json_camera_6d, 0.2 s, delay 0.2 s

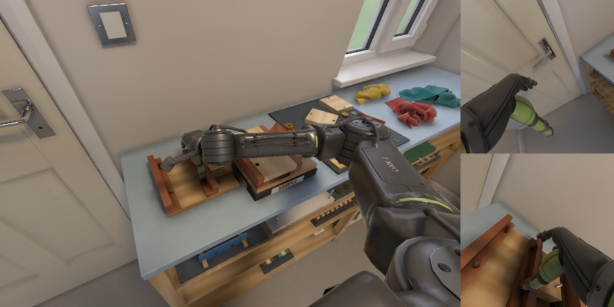R -110 17 624, -12 54 83, -47 -77 43, 96, tips 14 -12 122, 24 106 124, 6 106 125, -10 40 66, -21 39 59. L -500 22 265, 1 73 68, 45 61 -65, 96, tips 15 12 123, 21 -106 124, 4 -106 125, -13 -107 122, -28 -104 102. Base. Camera 516, 0 -73 -68
{"right": {"position": [-0.110, 0.017, 0.624], "rotation": [-0.874, 0.337, -0.349, -0.469, -0.772, 0.429], "gripper": 0.096, "thumb": [0.014, -0.012, 0.122], "index": [0.024, 0.106, 0.124], "middle": [0.006, 0.106, 0.125], "ring": [-0.010, 0.040, 0.066], "little": [-0.021, 0.039, 0.059]}, "left": {"position": [-0.500, 0.022, 0.265], "rotation": [0.894, -0.310, 0.323, 0.447, 0.611, -0.653], "gripper": 0.096, "thumb": [0.015, 0.012, 0.123], "index": [0.021, -0.106, 0.124], "middle": [0.004, -0.106, 0.125], "ring": [-0.013, -0.107, 0.122], "little": [-0.028, -0.104, 0.102]}, "base": [0.000, 0.000, 0.000]}

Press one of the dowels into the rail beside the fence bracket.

{"right": {"position": [-0.109, 0.033, 0.641], "rotation": [-0.877, 0.334, -0.345, -0.461, -0.788, 0.409], "gripper": 0.096, "thumb": [0.021, -0.008, 0.123], "index": [0.024, 0.106, 0.124], "middle": [0.006, 0.107, 0.125], "ring": [-0.010, 0.040, 0.066], "little": [-0.021, 0.039, 0.059]}, "left": {"position": [-0.501, 0.022, 0.265], "rotation": [0.894, -0.310, 0.323, 0.447, 0.609, -0.655], "gripper": 0.096, "thumb": [0.015, 0.011, 0.123], "index": [0.021, -0.106, 0.124], "middle": [0.004, -0.106, 0.125], "ring": [-0.013, -0.107, 0.122], "little": [-0.028, -0.104, 0.102]}, "base": [0.000, 0.000, 0.000]}
